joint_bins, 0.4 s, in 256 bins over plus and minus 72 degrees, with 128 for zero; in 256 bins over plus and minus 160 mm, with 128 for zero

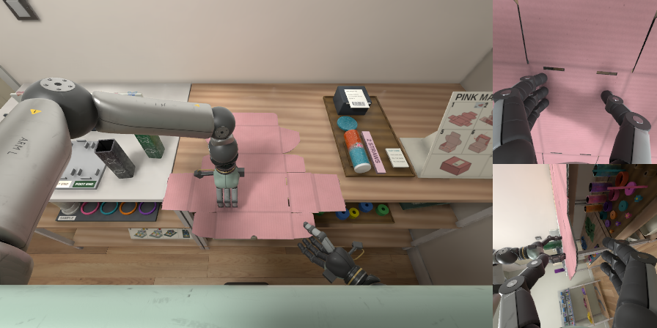R joints 1 64 -89 106 50 16 -142, 325 -191 865, 75 62 -24, -18 -15 -97, 84, tips 0 -52 145, 23 50 147, 0 50 147, -23 50 147. L joints 82 17 -111 92 -67 -8 -15, 474 58 880, -1 0 -100, 100 0 -1, 84, tips 0 52 145, 23 -50 147, 0 -50 147, -23 -50 147. Torso joints 849. Base. Head 0 56. Camera 122 -2 1563, 56 0 -83, 0 -100 0

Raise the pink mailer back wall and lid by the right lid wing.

126 129 128 127 130 130 129 172 128 128 128 128 128 128 128 128 128 128 128 128 128 128 128 128 128 128 128 176 128 128 127 128 128 128 128 127 129 128 128 128 128 128 128 128 128 128
